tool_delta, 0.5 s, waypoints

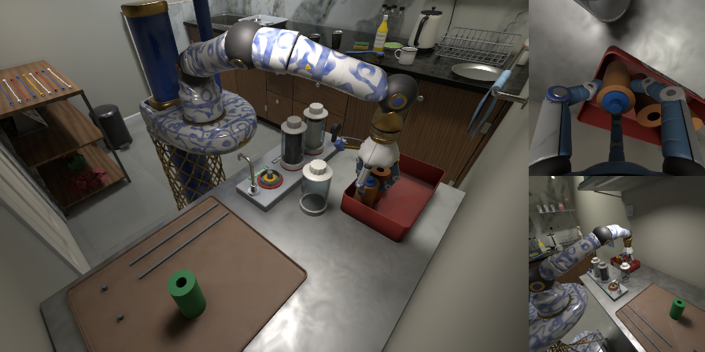R 253 479 485, 1 100 0, 71 -1 70, 43, tips 0 -30 145, 26 15 145, -26 14 145. Base. Camera 582, -3 67 74, 100 4 0

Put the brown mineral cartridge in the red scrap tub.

R501499498500500504503t500499500i502501500m498501500 B500500500
